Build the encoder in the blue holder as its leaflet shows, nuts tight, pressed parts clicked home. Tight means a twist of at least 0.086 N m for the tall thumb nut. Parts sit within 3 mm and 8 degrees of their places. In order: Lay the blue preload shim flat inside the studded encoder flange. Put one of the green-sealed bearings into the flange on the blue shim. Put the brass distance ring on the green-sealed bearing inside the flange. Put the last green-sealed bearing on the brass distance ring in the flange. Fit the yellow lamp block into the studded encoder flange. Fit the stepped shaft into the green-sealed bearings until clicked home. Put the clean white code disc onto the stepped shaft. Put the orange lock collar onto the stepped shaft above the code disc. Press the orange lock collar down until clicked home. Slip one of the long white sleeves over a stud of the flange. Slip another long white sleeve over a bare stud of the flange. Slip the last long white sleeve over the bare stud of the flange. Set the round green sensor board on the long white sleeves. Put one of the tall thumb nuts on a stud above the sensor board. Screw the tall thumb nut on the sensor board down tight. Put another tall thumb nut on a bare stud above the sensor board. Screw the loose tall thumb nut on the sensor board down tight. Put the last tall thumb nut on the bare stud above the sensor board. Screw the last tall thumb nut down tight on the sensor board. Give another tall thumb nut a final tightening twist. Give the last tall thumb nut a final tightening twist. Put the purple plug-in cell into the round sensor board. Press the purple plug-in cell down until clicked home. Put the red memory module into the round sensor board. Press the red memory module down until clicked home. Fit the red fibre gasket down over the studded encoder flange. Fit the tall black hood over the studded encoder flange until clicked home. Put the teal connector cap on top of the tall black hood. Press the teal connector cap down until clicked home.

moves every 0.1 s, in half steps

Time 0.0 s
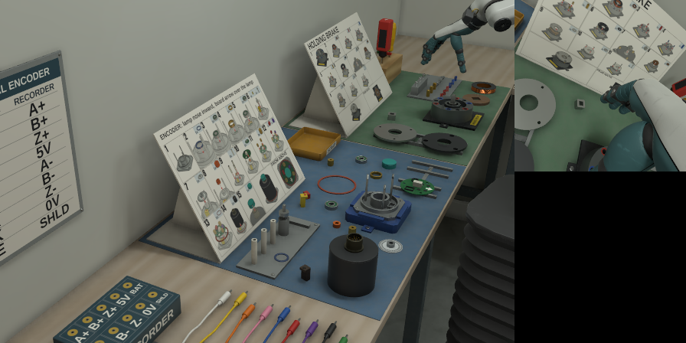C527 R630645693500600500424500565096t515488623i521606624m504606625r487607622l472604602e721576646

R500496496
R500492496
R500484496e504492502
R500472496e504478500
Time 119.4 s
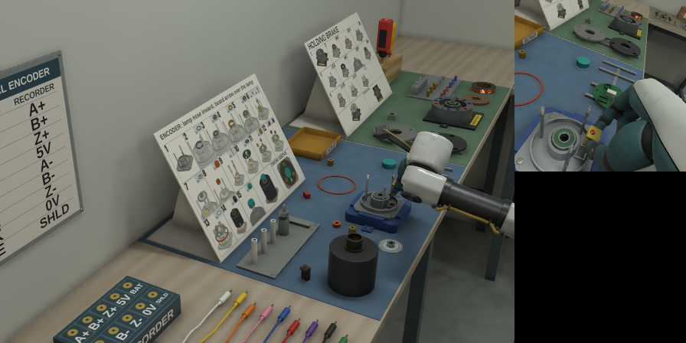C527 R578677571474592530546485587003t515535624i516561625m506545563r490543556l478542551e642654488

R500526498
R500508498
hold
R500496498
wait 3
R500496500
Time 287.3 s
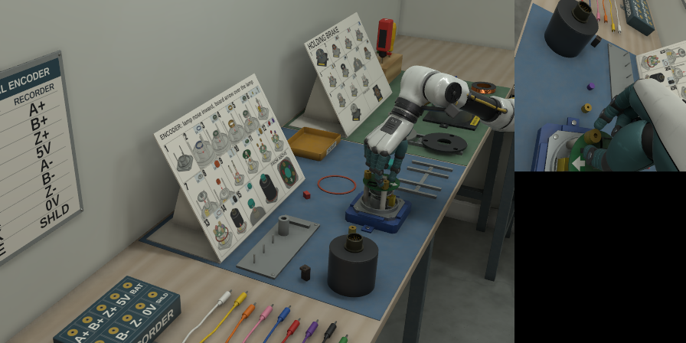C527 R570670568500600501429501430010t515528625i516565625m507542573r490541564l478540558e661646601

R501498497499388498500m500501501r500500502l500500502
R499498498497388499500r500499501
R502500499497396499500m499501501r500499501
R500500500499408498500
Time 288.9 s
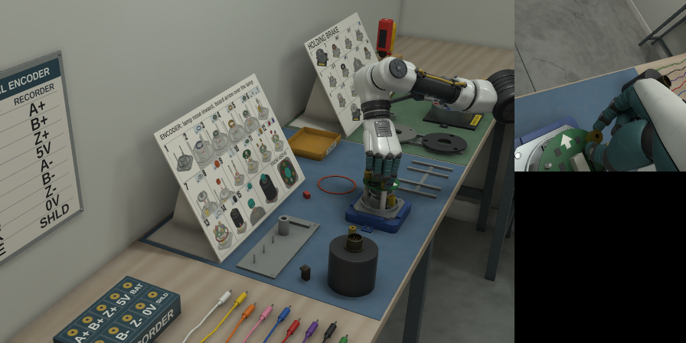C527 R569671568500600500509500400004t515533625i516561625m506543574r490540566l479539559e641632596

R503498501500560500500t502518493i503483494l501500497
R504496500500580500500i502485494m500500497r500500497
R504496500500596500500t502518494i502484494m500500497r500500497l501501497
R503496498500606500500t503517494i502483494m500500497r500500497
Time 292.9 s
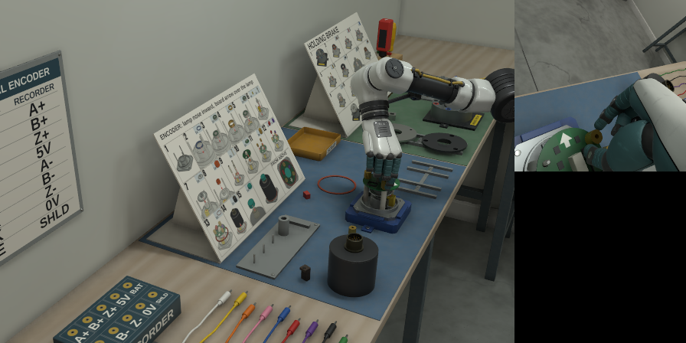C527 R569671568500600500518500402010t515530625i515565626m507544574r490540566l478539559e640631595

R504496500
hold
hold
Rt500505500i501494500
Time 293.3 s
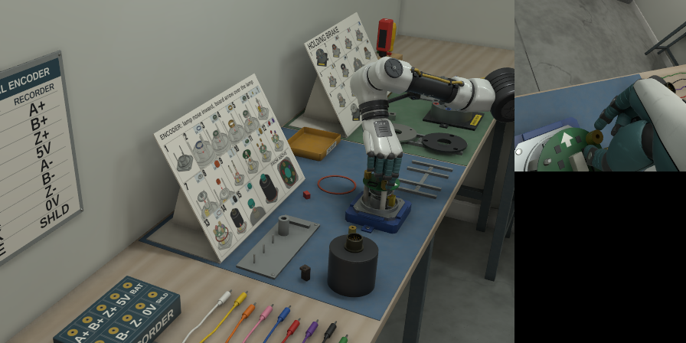C527 R569671568500600500520500402011t515529624i515565626m507544574r490540566l478539559e640630595

R502498499500502500500
R502496499500504500500t500505500i501494500
R503496501500508500500t500502499i500496499
R504496500501520502500t501509497i501490496m500500498r500500498l501500499
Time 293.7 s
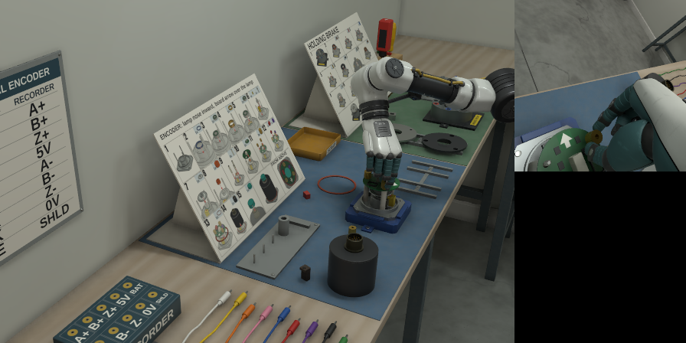C527 R569671568500600500516500401005t515532624i515561626m507544574r490540566l478539559e640631595

R504496500501536502500t502515495i503484494m500500497r500500497l501500497
R503496501500560500500t502516494i503483493m500500497
R503496501500580500500t502516495i503483494m500500497r500500497l501500497
R503496501500598500500m500500497r500500497
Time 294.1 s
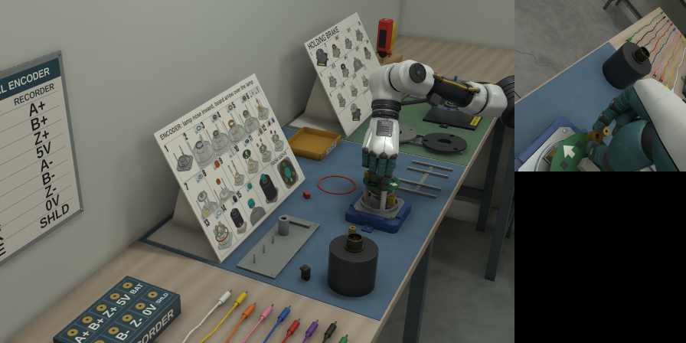C527 R569671568500600501470501405003t515534624i516560625m507544570r490540562l479539556e649637602

R504496500501608502500m500500497l500500498
R504496500501610502500m500500497r500500497l500500498
R503496498501612502500
R502496499501612502500t503514495m500500497r500501497l500501498
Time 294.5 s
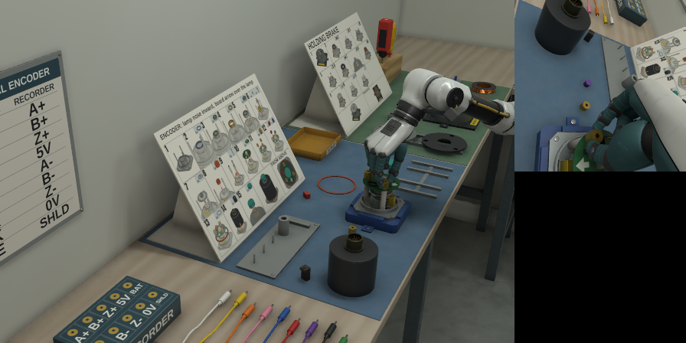C527 R569671568500600500411500454003t514535624i516561626m507544567r491540559l479539553e662647599

R502496499501614502500
R504496500501614502500i502482493m500500497
R504496500502620499500r499501499l500501499
R503496498502620499500
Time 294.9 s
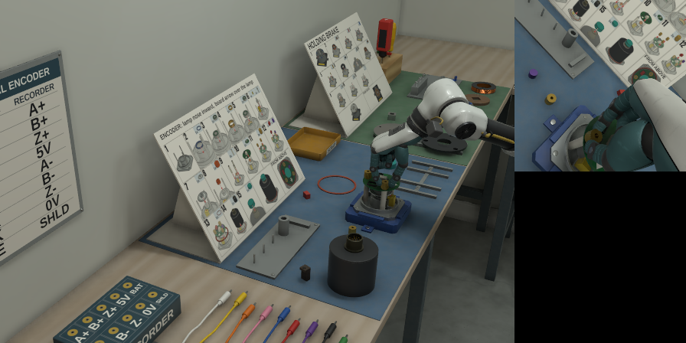C527 R569671568500600499403500523003t516534624i515560625m507544564r490541557l479541552e667651578

R503496498502624499500m500501499r499501499l500501499
R503496498503616501500
R503496498504602500500
R503494498502576499500t500516495r500502499
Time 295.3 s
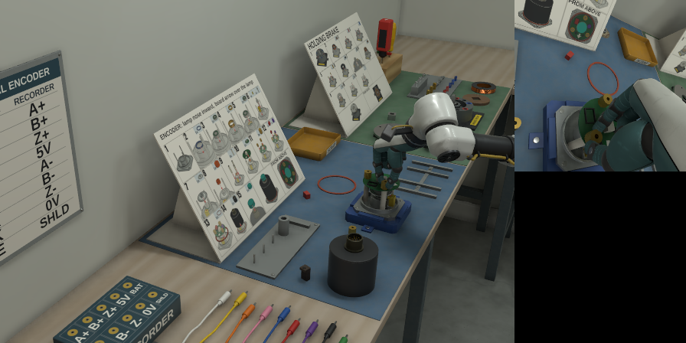C527 R569671568500600500450500587004t516534624i516560625m507545563r490542556l478542551e658644563

R503494498502540499500
hold
hold
R504494500500496500500t501513496i502487496
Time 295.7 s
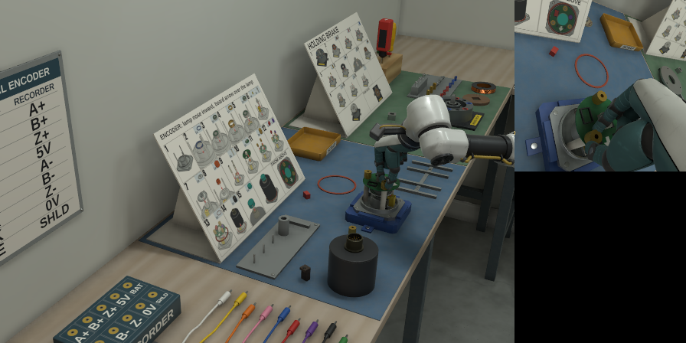C527 R569671568500600501466499594004t516534624i516560625m507545563r490543556l478542551e655642561

R504492500500488500500t500505499i501495499
R504490500500462500500t500499500i500501500
R504488500498432501500t500497500i500503500
R504490500498408501500t499496500
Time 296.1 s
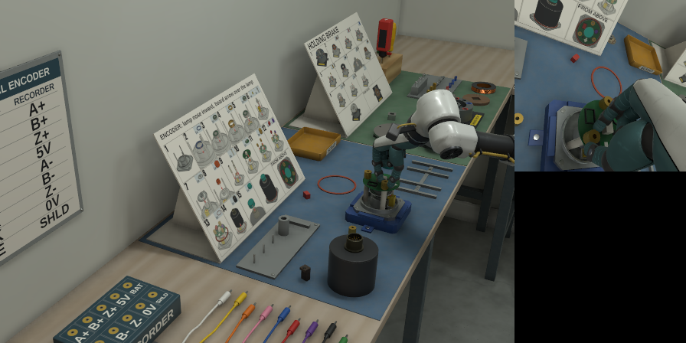C527 R570670568500600500437500577008t516531624i515563626m507545563r490543556l478542551e659645564

R503494501500396500500
R500496500500392500500
R500496500500388500500
R501496497500388500500
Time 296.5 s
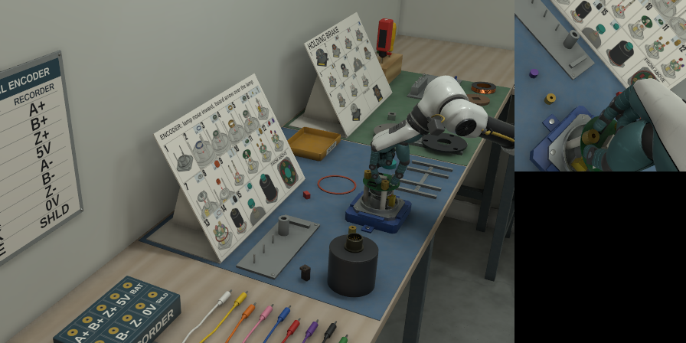C527 R570670568501600501401501511010t515529624i516563626m507545563r490543556l478542551e666651578

R501496497498388501500
R502496499498388501500
R502496499498388501500
R503498498499388498500i500501500m500498503r500498504l500499503
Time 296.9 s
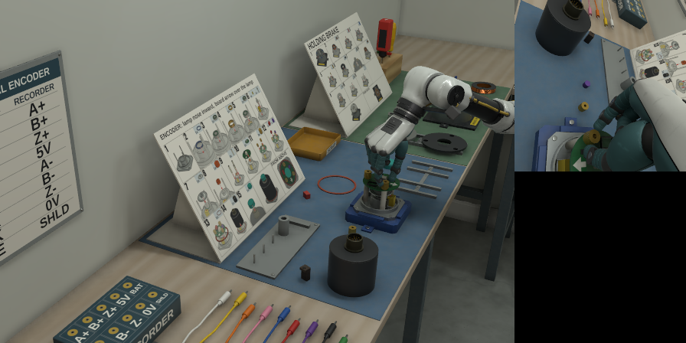C527 R569670568499600501423500436011t515529624i516564626m507545563r490543556l478542551e662647599

R502498499499390498500
R502498499499388498500r500499502
R500498500499392498500m500500502r500500501
R499500498499402498500m500501503r500500502l501500501
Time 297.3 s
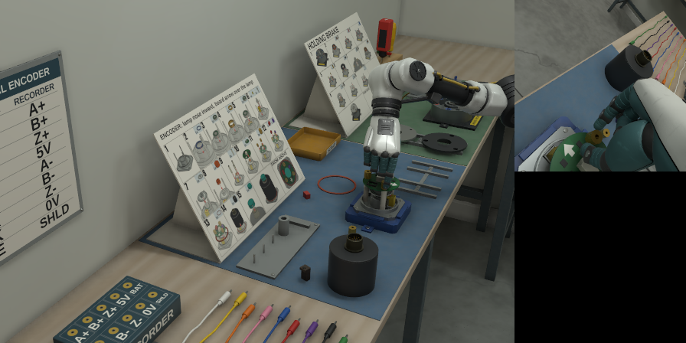C527 R570670568499600501491501400009t518530624i516564626m507543567r490542559l478541554e648637602

R499502498499420498500m500500502
R502502499499452498500t497499500m500500502
Rt499499500m500500502r500500501l500499501
R504496500500496500500r500500502l500500502
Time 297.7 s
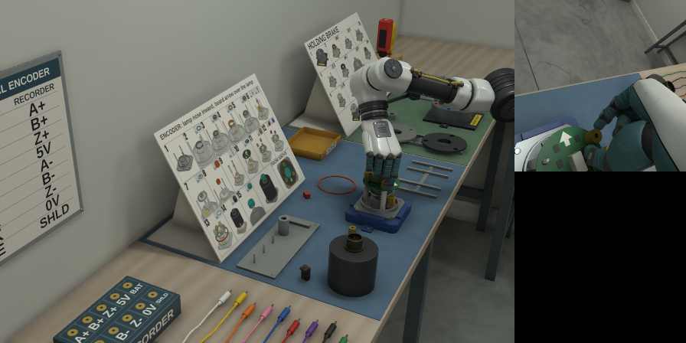C527 R569671568500600500520500402010t515529624i516565626m507543569r490541561l478540555e640630595

Rm499501503r500499503l500500502
Rm499500502r500499503l500500502
Rm500500502r500499503l500500502
R502496499500502500500t500505500i500494500m500500503l501499503
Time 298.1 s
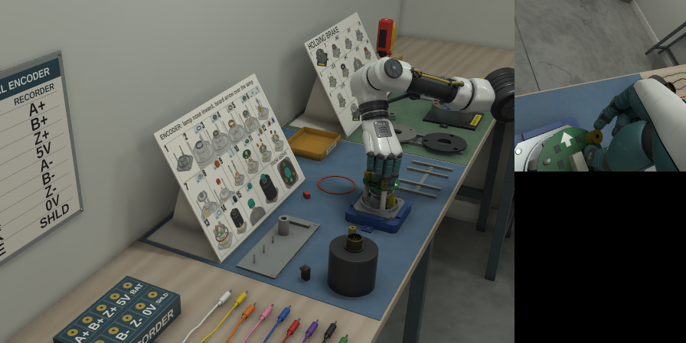C527 R569671568500600500520500402010t515529624i516565626m506543572r490540565l478540558e639630595

Rl501499502
R504496500500504500500t500505500i500494500
R504496500500504500500t500501500i500496499
R504496500500512500500t501507498i501490497m500500499r500500499l500500499
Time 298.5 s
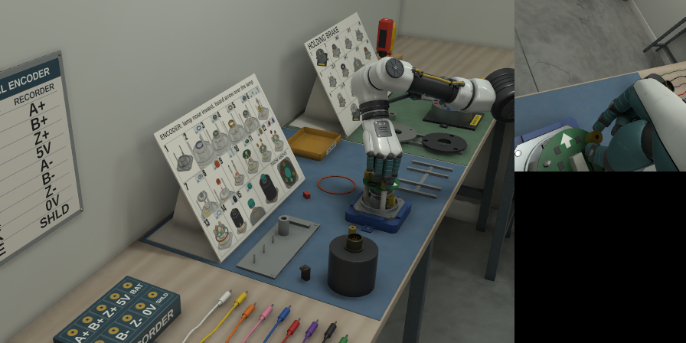C527 R569671568500600500517500402006t514532625i515561626m506544574r490540566l479539560e640631595

R502498499500526500500t502513495i503484494m500500497r500500497l500500497
R503498501501548502500t502517494i503481493l501500497
R503496501501570502500i503482493m500500497r500500497
R504496502500590500500t503516495m500500497r500500497l501501498
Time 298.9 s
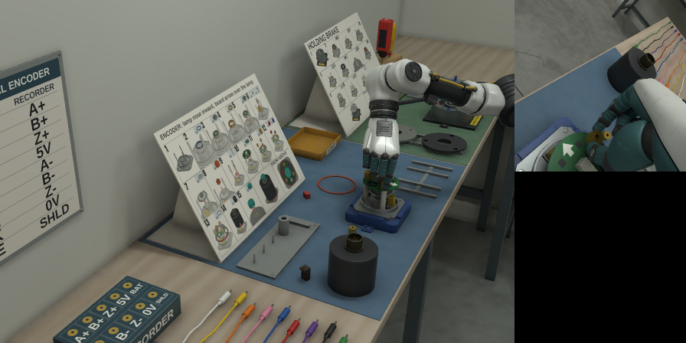C527 R569671568500600501486501401003t514534624i516560626m506544571r490540563l479539557e647636601

R503496501500602500500m500500497l501500498
R503496501501610502500m500500497r500500497l500500498
R504496500501612502500m500500497r500500497l500500498
R504496500501612502500
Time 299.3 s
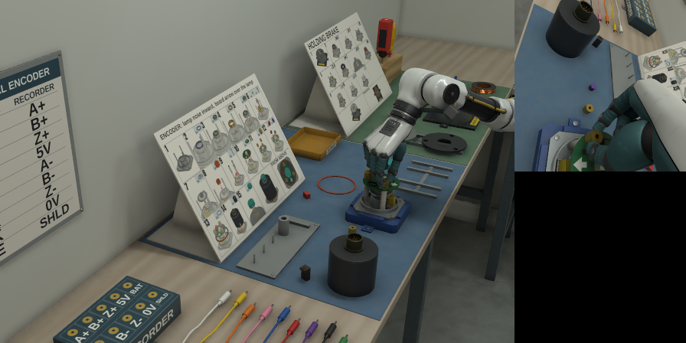C527 R569671568501600500416500445003t514534624i515560626m506544567r490540559l479540554e661646601

R504496500501614502500m500500497r500501498l500501498
R504496500503612501500
R504496500502616499500m500500497r500501498
R504496500502620499500
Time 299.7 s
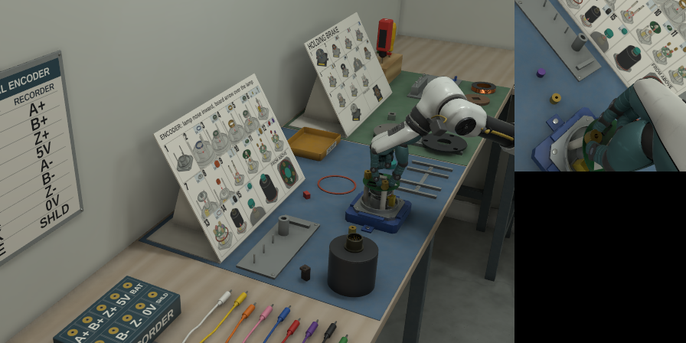C527 R569671568500600499403501524003t515534624i516560626m507544564r490541557l479541552e667651581

R503496498503622501500m500501498r499501499l500501499
R505496497503620501500
R505496497502610499500
R503496498502592499500r500502499
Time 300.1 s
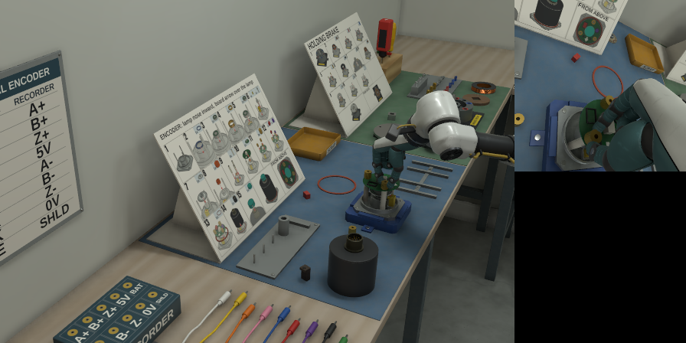C527 R569671568500600499450500587004t513534624i516559626m507545563r490541556l478541551e660646564

R503494498502558499500
hold
hold
hold
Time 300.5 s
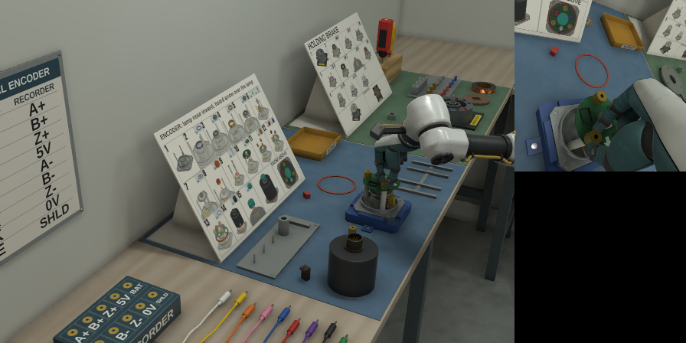C527 R569671568500600500466500594004t513534624i516559625m507545563r490543556l478542551e655642561

Rt503509497i502491497
Rt500501500i500499500
Rt500498500i500502500
R503496498t500496500i499504500
Rt500494500i499506499m500500502r500499502l500499501
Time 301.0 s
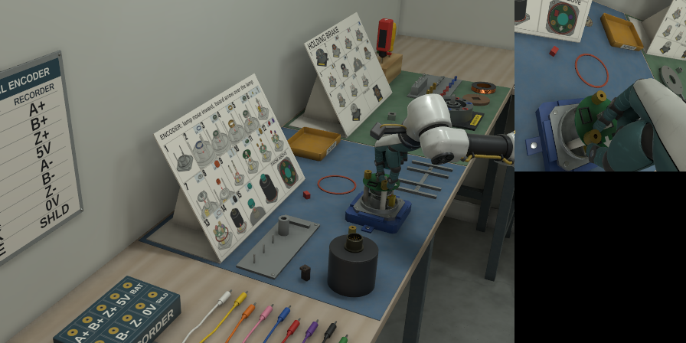C527 R570671568500600500466500594007t513532624i516562626m507545563r490543556l478542551e655642561

Rt501496500m500499505r500498504
Rm500497506r500499503l501498505
Rt502500500m500500505r500499506
R502488499i500499500m500501504r500499505l500499503
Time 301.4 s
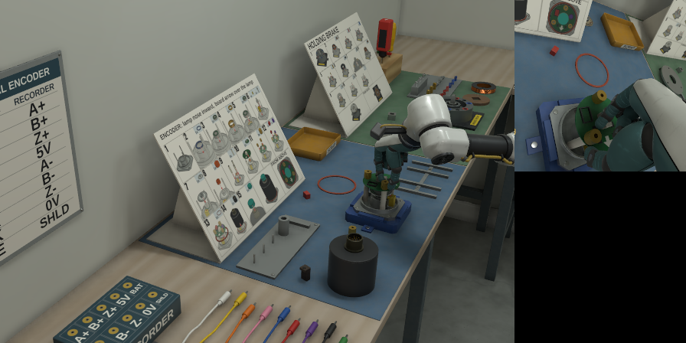C527 R570671568500600500466500594013t514527624i515567625m507543568r490541560l479539555e655642561

R502470499m500501504r500500504l500500502
R501460497500496500500m500500502r500500502l500500502
R496466493500490500500m499500502r500500502
R486484488500476500500m499500502l501500502
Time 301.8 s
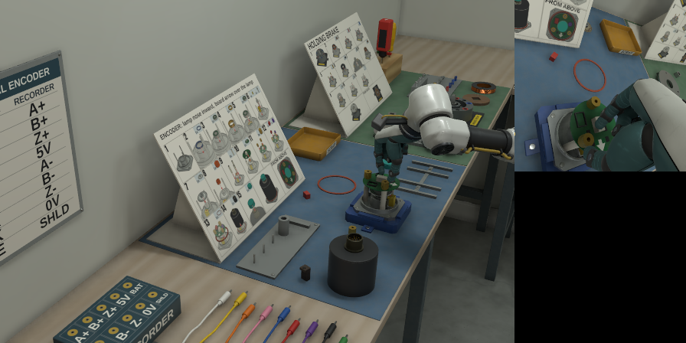C527 R569666568500600500464500593013t515528624i515566625m507544572r490541564l478539557e654641560

R471504480500458500500
R460528473500440500500m500500502r500500501
R449552466501424502500l500500501
R445566463501418502500
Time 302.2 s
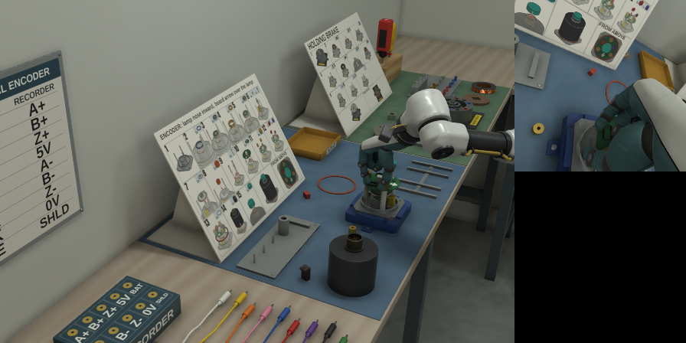C527 R561671562501600500430500571013t515528624i515566625m506544574r490541566l479539559e654642562

R448566464501422502500
R457556472498438501500
R475546482498462501500
R490532492499482503500
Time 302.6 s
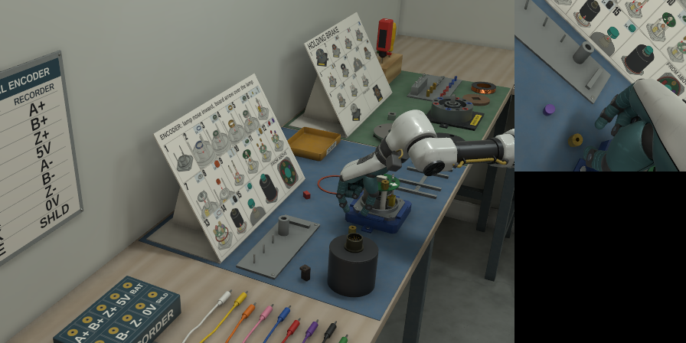C527 R552684557501600501406501535013t515528624i515566625m506544574r490541566l479539560e653641565

hold
hold
R503496501
hold
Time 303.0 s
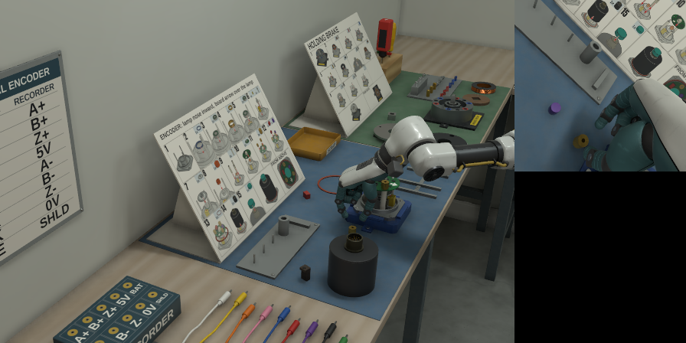C527 R551686556500600501405500532013t515528624i515566625m506544574r490541566l479539560e653642565

R502498499
hold
R502500499t500496500i500503500
R502506496
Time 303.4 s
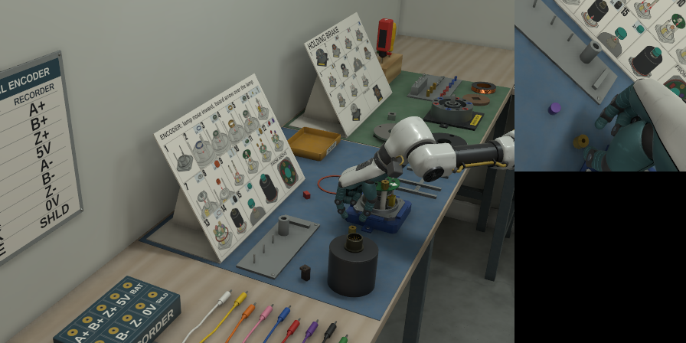C527 R551686556500600500405500532014t515527624i515567625m506544574r490541566l479539560e653642565

R502514496500498500500
R502522496
R502524499
R502520499
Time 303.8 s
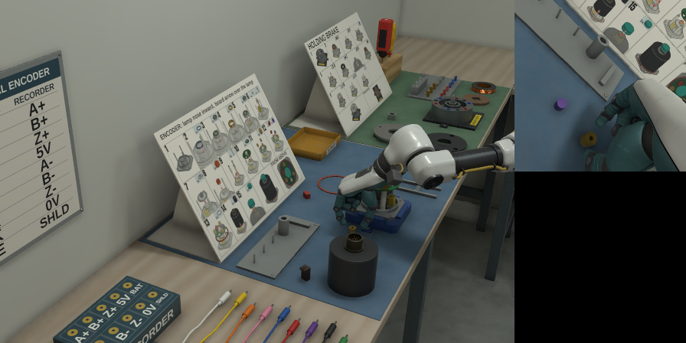C527 R551691556500600500405500531018t515524624i515569625m506544574r490541566l479539560e653642565

R502512499498500501500
R503508498
R504506500
hold
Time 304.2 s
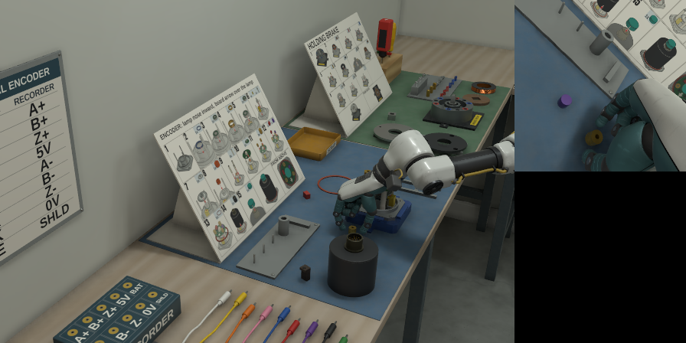C527 R551694556500600500405500531018t515524624i515569625m506544574r490541566l479539560e653642565

R502496499
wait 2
Rt500505500i500496500
Rt500512500i500489500
hold
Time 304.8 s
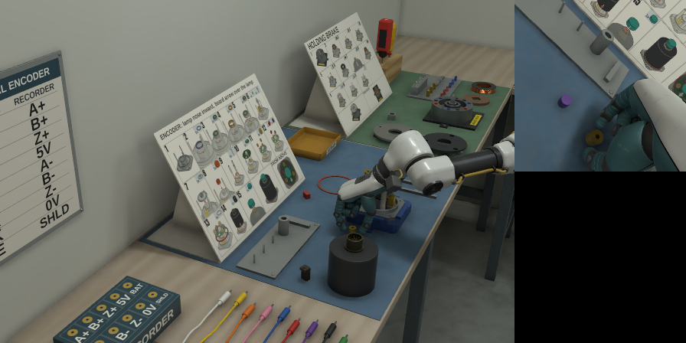C527 R551694556500600500405500531012t515528624i515565625m506544574r490541566l479539560e653642565

Rt500504499i500496499m500500499r500500499
Rt501508497i501493497m500500497r500500497l500500498
Rt501513496i502488496l501500497
Rm500500497r500500497
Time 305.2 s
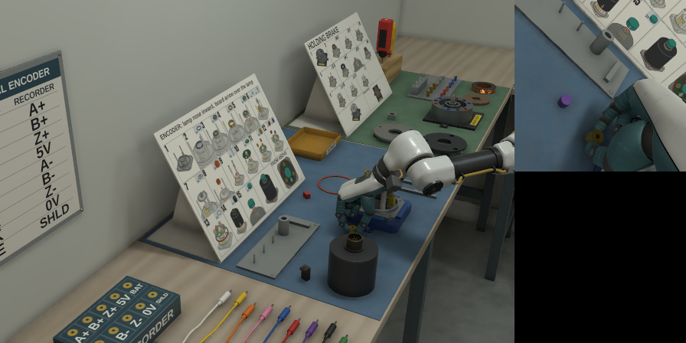C527 R551694556500600500405500531004t515533624i516560625m506544572r490541564l479539558e653642565

Rm500500497r500500497l501501497
R502494499t502512496i502488496m500500497r500500497
R503480498m500500497r500500497l500500498
R504462500500496500500m500500497r500500497l500500498
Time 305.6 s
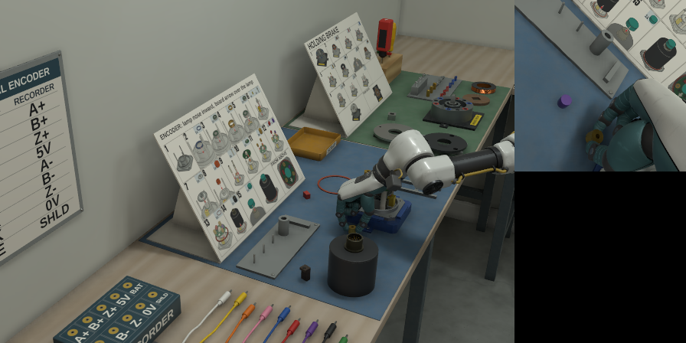C527 R551693556500600500405500531004t515534624i516560625m506544569r490540560l479540555e653642565

R510440508500482500500
R518422517502462499500m500500497r500501497l500501498
R527410526499440498500
R533404531499424498500m500500497l500501498
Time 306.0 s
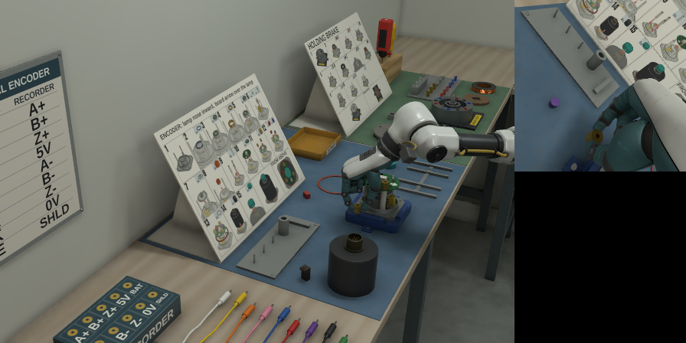C527 R554679559500600500400500507004t515534624i516560625m506544565r490541557l479541552e656645572

R537414534500418500500
R537432531500416500500m500501498r499501499l500501499
R539452533499414498500
R540468535499410498500
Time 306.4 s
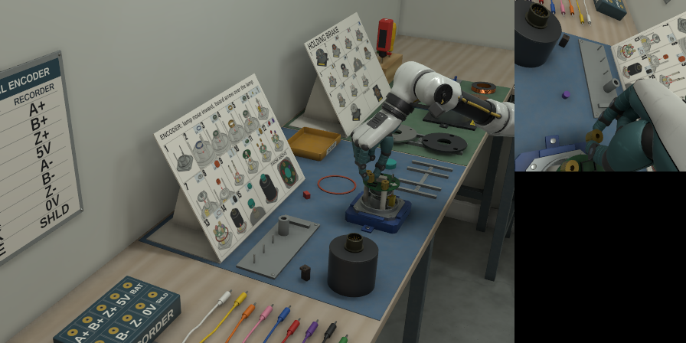C527 R560666565500600500410500457004t515534624i516560625m506545563r490542556l478541551e654644593

R541482536499408498500
R541490536499410498500
R540494539499408498500
R540496539496410498500
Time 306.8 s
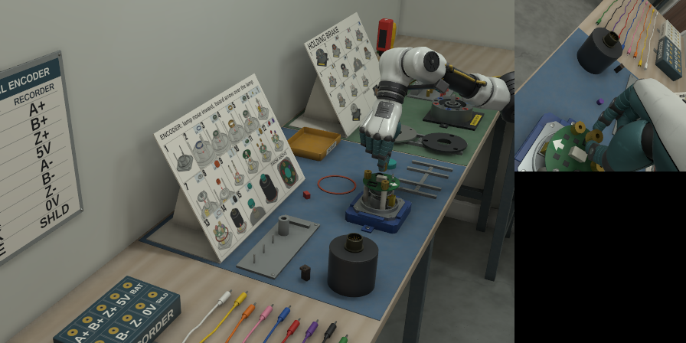C527 R569663574500600501462501407004t515534624i516560625m506545563r490542556l478542551e651636610

R538500536496414498500
R533504531499424498500
R525512522499446498500
R516518511499468498500
